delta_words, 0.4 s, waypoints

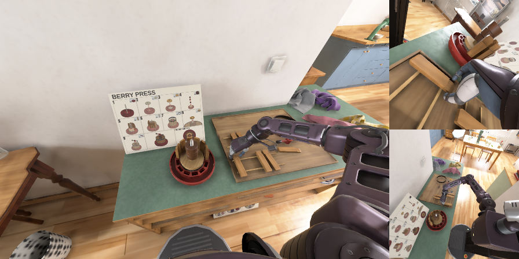R 198 547 330, -1 100 -1, -98 -1 -19, 23, tips 13 15 104, 13 64 105, 5 36 62, -8 34 55, -18 34 49. Base. Camera 1378, 0 74 68, 100 0 0

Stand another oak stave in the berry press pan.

R right 1 down 8 near 2 tipaway 0 open 1t500500500i500500500m500500500r500500500l500500500 B500500500
